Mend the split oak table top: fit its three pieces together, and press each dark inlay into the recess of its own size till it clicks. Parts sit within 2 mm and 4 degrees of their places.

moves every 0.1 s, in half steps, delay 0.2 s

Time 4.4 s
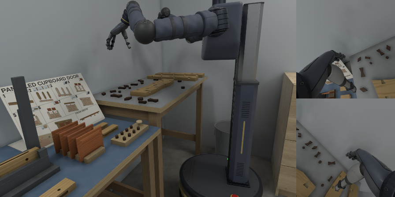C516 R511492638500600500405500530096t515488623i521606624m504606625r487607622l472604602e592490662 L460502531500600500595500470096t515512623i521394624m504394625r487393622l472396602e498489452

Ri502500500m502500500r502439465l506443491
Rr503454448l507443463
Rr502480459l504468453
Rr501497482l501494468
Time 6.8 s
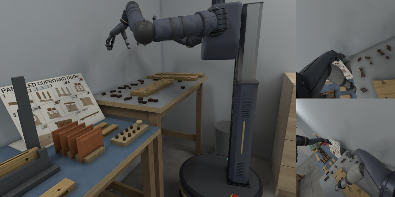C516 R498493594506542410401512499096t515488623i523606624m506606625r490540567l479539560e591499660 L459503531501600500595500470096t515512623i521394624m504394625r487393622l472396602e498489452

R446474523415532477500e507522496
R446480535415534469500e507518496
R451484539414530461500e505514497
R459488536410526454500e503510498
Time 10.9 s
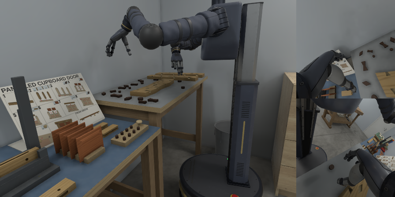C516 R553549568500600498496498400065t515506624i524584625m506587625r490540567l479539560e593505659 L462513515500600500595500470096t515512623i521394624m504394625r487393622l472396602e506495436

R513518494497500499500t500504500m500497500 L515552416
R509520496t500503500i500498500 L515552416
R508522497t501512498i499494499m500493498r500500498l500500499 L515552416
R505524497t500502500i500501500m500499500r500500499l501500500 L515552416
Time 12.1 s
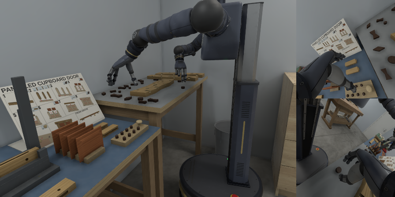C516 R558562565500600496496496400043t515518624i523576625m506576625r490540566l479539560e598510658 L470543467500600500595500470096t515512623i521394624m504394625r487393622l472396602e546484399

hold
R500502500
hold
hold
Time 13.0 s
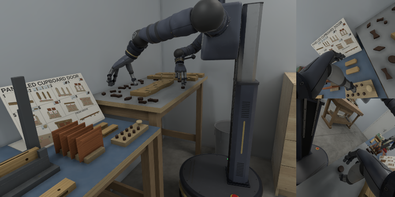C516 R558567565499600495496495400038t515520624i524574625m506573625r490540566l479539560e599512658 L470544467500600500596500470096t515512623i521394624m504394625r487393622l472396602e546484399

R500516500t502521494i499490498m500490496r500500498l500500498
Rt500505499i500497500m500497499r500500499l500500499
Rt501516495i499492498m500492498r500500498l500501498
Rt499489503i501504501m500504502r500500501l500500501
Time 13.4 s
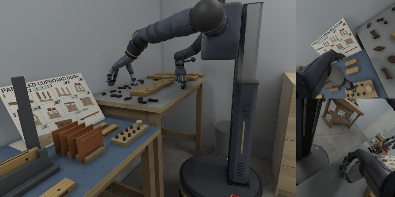C516 R558571564499600495496495400017t516533622i523566624m506566623r490540565l479539559e599514657 L470544467500600500596500470096t515512623i521394624m504394625r487393622l472396602e546484399

Rt499487503m500506502
Rt499485503i501505501m500506502
Rt500496501i500501501m500502501
Rt500502500m500499500
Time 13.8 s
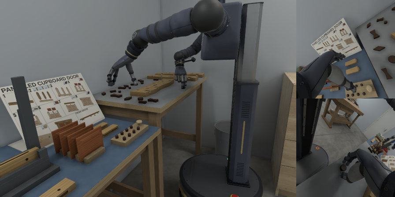C516 R558571564499600495496495400030t515524625i524569625m506570625r490540566l479539559e599514657 L470544467500600500596500470096t515512623i521394624m504394625r487393622l472396602e546484399

Rt500510500i500494500m500494500
Rt500509499i500493499
Rt500507499i500493499m500494499
Rt500503499i500498499m500498499
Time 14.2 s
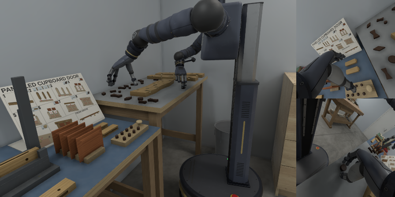C516 R558571564499600495496495400025t515527625i524567626m506567626r490540566l479539559e599514657 L470544467500600500596500470096t515512623i521394624m504394625r487393622l472396602e546484399

Rt500507498i499497499m500497498r500500499l500500499
Rt501512497i499495499m500495498r500500497l501500497
Rt501513496i499494499m500494498
Rr500500497l501501497
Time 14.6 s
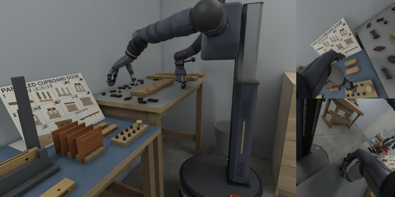C516 R558571564499600495496495400019t515531624i524564625m506565625r490540565l479539559e599514657 L470544467500600500596500470096t515512623i521394624m504394625r487393622l472396602e546484399

Ri499494498m500494498r500500497l501500497
Rr500500497l500500498
Rr500500497l500500498
hold
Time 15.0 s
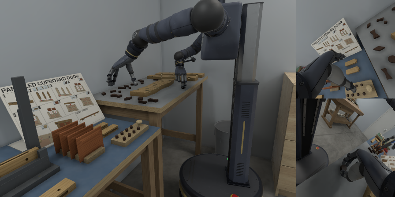C516 R558571564499600495496495400017t515532624i524563625m506565625r490540561l479539555e599514657 L470544467500600500596500470096t515512623i521394624m504394625r487393622l472396602e546484399

Rr500501497l500501498
R500488500
R500464500
R500452519t501508498m500493497r499501499l500501499
R500454550
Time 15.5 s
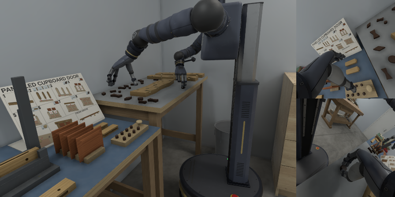C516 R558570564499600495496495400014t515534623i523561624m506565625r490541558l479540552e599514657 L470544467500600500596500470096t515512623i521394624m504394625r487393622l472396602e546484399

R504466576t501509497m500494497r500501499l500501499
R509484590
R512496595
R518500596m500493498r499502499
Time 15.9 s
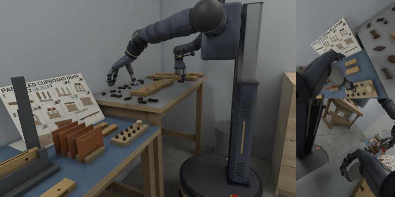C516 R558561574499600495496495400013t516534623i524561624m506565625r490541557l478541551e606504661 L470544467500600500596500470096t515512623i521394624m504394625r487393622l472396602e546484399

R524500594
R529500591
R535502590
R541504588
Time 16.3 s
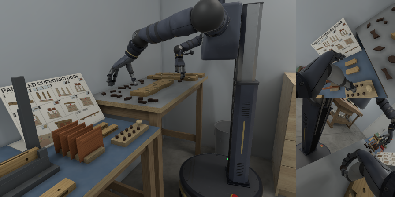C516 R562560595499600495496495400013t516535623i524561625m506565626r490543556l478542551e623491663 L470544467500600500595500470096t515512623i521394624m504394625r487393622l472396602e546484399

R545514583
R544528574
R532540553
R515544523
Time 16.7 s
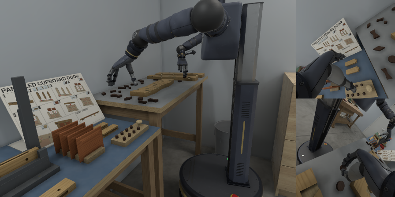C516 R571561615499600495495495400013t516535623i524561625m506565626r489543556l478542551e635479661 L470544467500600500596500470096t515512623i521394624m504394625r487393622l472396602e546484399

R502536503
R499522498
hold
R500506500
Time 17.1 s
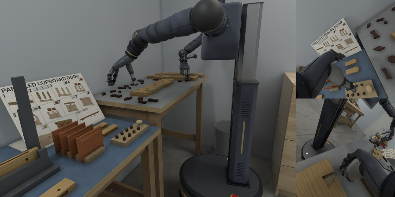C516 R575570622499600494496494400013t516535623i524561625m506565626r489543556l478542551e636479661 L470544467500600500596500470096t515512623i521394624m504394625r487393622l472396602e546484399

hold
hold
Rt500507499i499498500m500495498
Rt500505499i500499500m500496498
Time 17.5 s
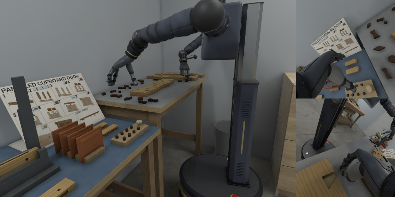C516 R575570621499600495496495400013t516534623i524561624m507565625r489543556l478542551e636479661 L470544466500600500596500470096t515512623i521394624m504394625r487393622l472396602e546484399

Rt500503499i500500501m500497499
Rt500503499i500501500m500498499r500499501l500500501
Rt500502500i500502501m500499500r500499502
Rr500499503l501499502
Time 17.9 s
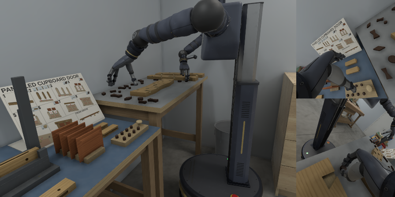C516 R575570621499600495496495400014t516533623i523560625m507564625r489543556l478542551e636479661 L470544467500600500596500470096t515512623i521394624m504394625r487393622l472396602e546484399

R500500500500500500500t500502500l501499502
Ri500502500r500499502l501499502
Rt500503499i500501500m500498500
Rr500500501
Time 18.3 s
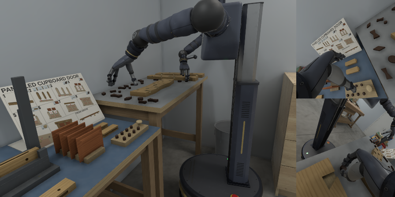C516 R575570621499600494496494400015t516533624i523561625m507565625r490542559l478541553e636479661 L470544467500600500595500470096t515512623i521394624m504394625r487393622l472396602e546484399

R500500500
hold
hold
hold
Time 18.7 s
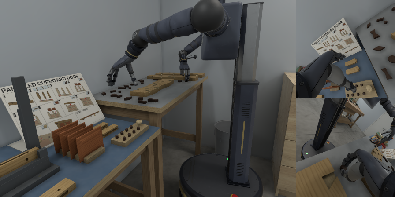C516 R575570621499600494496494400015t516534623i523562625m507565626r490542560l479540554e636479661 L470544467500600500596500470096t515512623i521394624m504394625r487393622l472396602e546484399

R500500500
hold
hold
hold
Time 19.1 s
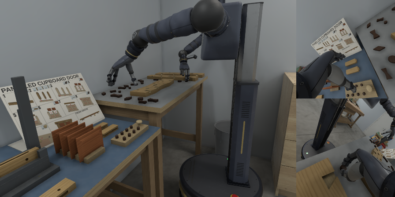C516 R575570621499600495496494400015t516534623i523562625m507565626r490542560l479540554e636479661 L470544467500600500596500470096t515512623i521394624m504394625r487393622l472396602e546484399

hold
R500502500t500501500i500499500m500499500
R500504500t500501500i500499500m500499500
R500506500t500499500i500502500m500502500
R500506500502500499500t500497500i500504500m500504500
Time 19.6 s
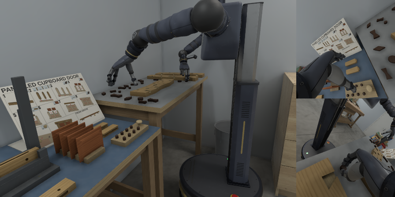C516 R575570621499600495496495400015t516533624i523561625m507565626r490542560l479540554e636479661 L470544467500600500596500470096t515512623i521394624m504394625r487393622l472396602e546484399

Rt500496500i500505500m500505500
Rt500492500i500508500m500507500r500500501l500500501
Rt500488500i500513500m500511499r500499503l500500502
Ri500513500r500498503
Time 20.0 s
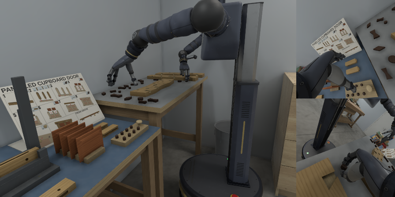C516 R575571621500600495496495400023t516530624i523566625m507569626r490542560l479540554e635479661 L470544467500600500596500470096t515512623i521394624m504394625r487393622l472396602e546484399

Rt500493501i500506500m500503500r500498503l500500502
Ri500500501r500500502
R500498500i500498500m500498500r500500502l500500502
Ri500498500
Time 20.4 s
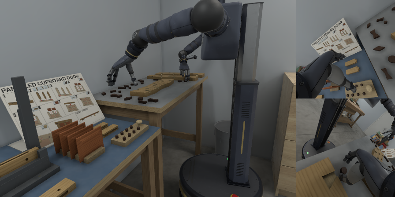C516 R575571621500600495496495400045t515518624i523578625m507578625r490540564l478540557e635479661 L470544467500600500596500470096t515512623i521394624m504394625r487393622l472396602e546484399

R500494500r500500501
R500488500
R500480500r500500501l501499501
R500472500
R500474500
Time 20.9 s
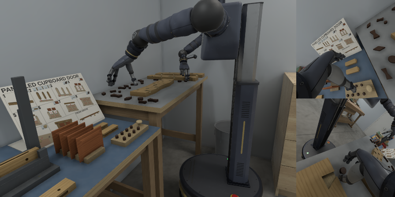C516 R575570622500600495496495400044t516517625i523576625m507577625r490540565l478540558e636479661 L470544467500600500596500470096t515512623i521394624m504394625r487393622l472396602e546484399

R500486500
hold
hold
R500472500504500499500
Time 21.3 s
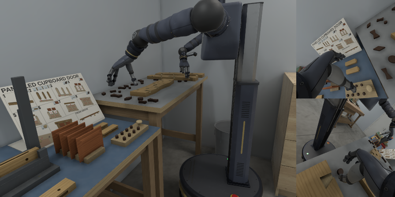C516 R575565621500600495496495400044t516517625i523576625m507577625r490540566l479539559e638476660 L470544467500600500596500470096t515512623i521394624m504394625r487393622l472396602e546484399

R501450497509500499500
R501464497507500500500
R502488499
hold
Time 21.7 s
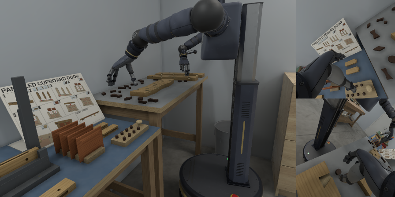C516 R575559622500600499496499400044t516517625i523576625m507577625r490540566l479539559e640474659 L470544467500600500596500470096t515512623i521394624m504394625r487393622l472396602e546484399

hold
hold
hold
hold
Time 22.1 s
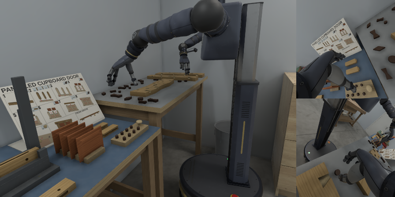C516 R575558622500600500496500400044t516517625i523576625m507577625r490540566l479539559e640473659 L470544467500600500596500470096t515512623i521394624m504394625r487393622l472396602e546484399

Re504510499
Re506518498
Re506518498
R500500500
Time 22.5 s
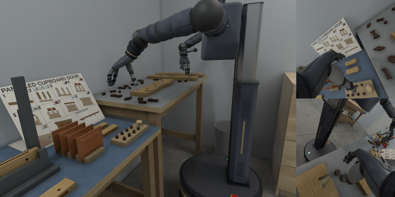C516 R575558621500600500496500400044t516517625i523576625m507577625r490540566l479539559e641474659 L470544467500600500596500470096t515512623i521394624m504394625r487393622l472396602e546484399

Re504514499
Re507520500
hold
Re506516498 Le500498500
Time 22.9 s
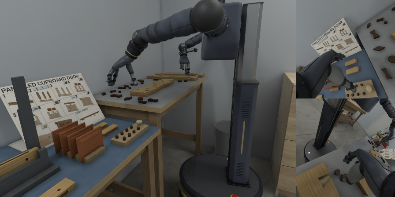C516 R575558622500600500496500400044t516517625i523576625m507577625r490540566l479539559e642477659 L470544467500600500596500470096t515512623i521394624m504394625r487393622l472396602e546484399

hold
Re508518497 Le500498500
R502500499e507518496
Re507520496 Le500500500
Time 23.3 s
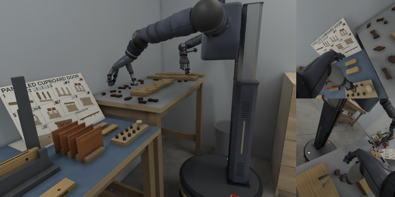C516 R575558622500600500496500400044t516517625i523576625m507577625r490540566l479539559e644480658 L470543467500600500596500470096t515512623i521394624m504394625r487393622l472396602e546484399

Re508518495
Re508520495
Re508522495
Re506526494
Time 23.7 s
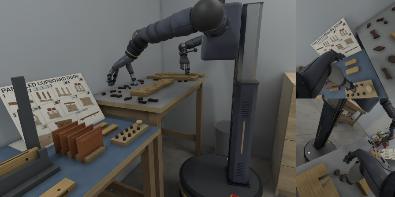C516 R575558621500600500496500400044t516517625i523576625m507577625r490540566l479539559e645484657 L470543467500600500595500470096t515512623i521394624m504394625r487393622l472396602e546484399

Re506524494
Re509530492
Re508536490
Re507540488
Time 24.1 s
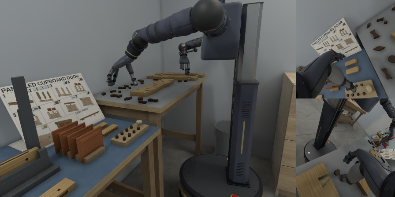C516 R575558621500600500496500400044t516517625i523576625m507577625r490540566l479539559e647490656 L470544467500600500596500470096t515512623i521394624m504394625r487393622l472396602e546484399

Re508540487
Re507534488
hold
hold
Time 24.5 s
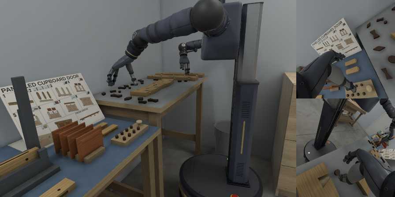C516 R575558621500600500496500400044t516517625i523576625m507577625r490540566l479539559e649498654 L470544467500600500595500470096t515512623i521394624m504394625r487393622l472396602e546484399

R500498500
R500484500
R500468500502500499500e499482506
R500454500e498470508
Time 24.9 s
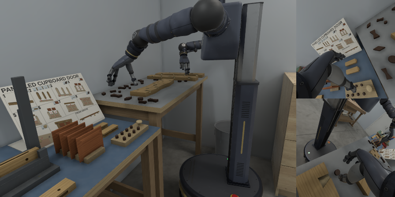C516 R575557621500600500496500400044t516517625i523576625m507577625r490540566l479539559e649500653 L470544467500600500596500470096t515512623i521394624m504394625r487393622l472396602e546484399

R500448500e502472506
R501456497e502480503
R502470499e501488502
R500484500
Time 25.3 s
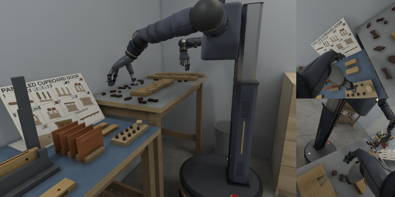C516 R575548621500600500496501400044t516517625i523576625m507577625r490540566l479539559e650496654 L470544467500600500596500470096t515512623i521394624m504394625r487393622l472396602e546484399

hold
hold
hold
hold
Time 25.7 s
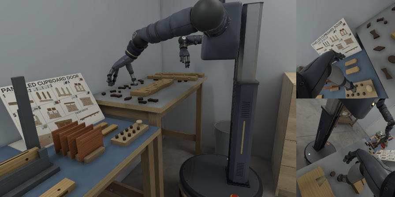C516 R575544621500600500496500400044t516517625i523576625m507577625r490540566l479539559e650494654 L470544467500600500596500470096t515512623i521394624m504394625r487393622l472396602e546484399

R501500502502500499500
R502500503504502495500
R502502506508504490500
R503502508512508485500
R503502508515510483500
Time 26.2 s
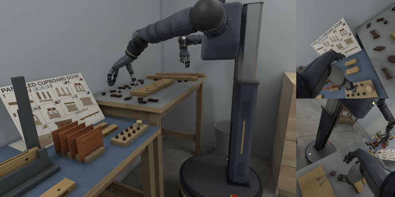C516 R575544622502600502495502400044t516517625i523576625m507577625r490540566l479539559e649493654 L470544467500600500596500470096t515512623i521394624m504394625r487393622l472396602e546484399

R502502511517512482500
R500500512520514480500
R499500513525516479500
R497500514529518479500
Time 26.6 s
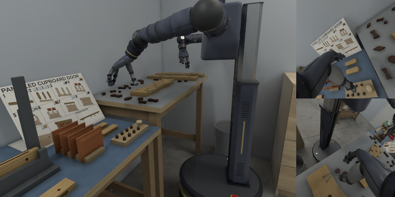C516 R576545624515598512489513402044t516517625i523576625m507577625r490540566l479539559e645490657 L470544467500600500596500470096t515512623i521394624m504394625r487393622l472396602e546484399

R494498513532522479500
R489498512536524481500
R486498512538526485500
R481498508540526488500
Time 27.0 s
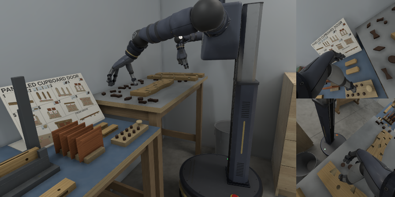C516 R576544628533590528479536409044t516517625i523576625m507577625r490540566l479539559e636484661 L470544467500600500596500470096t515512623i521394624m504394625r487393622l472396602e546484399

R476498504541528493500
R471500500541530497500e427484509
R465500494541532504500
R461502487540532510500
